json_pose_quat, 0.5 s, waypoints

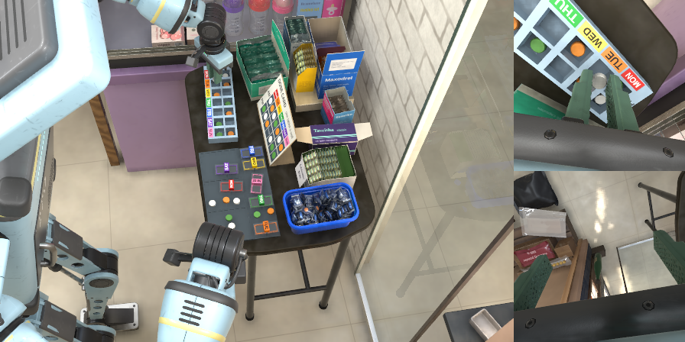R 400 -164 949, 0 0 -100, 0 100 0, 110. L 399 540 752, 0 0 -100, -58 82 0, 16. Base. Camera 415 -580 2066, 5 52 -85, 100 -6 2
{"right": {"position": [0.400, -0.164, 0.949], "rotation": [0.000, 0.000, -1.000, 0.000], "gripper": 0.110}, "left": {"position": [0.399, 0.540, 0.752], "rotation": [0.001, -0.304, 0.953, 0.000], "gripper": 0.016}, "base": [0.000, 0.000, 0.000]}

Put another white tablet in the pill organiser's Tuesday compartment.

{"left": {"position": [0.399, 0.539, 0.736], "rotation": [0.001, -0.304, 0.953, 0.001], "gripper": 0.032}}
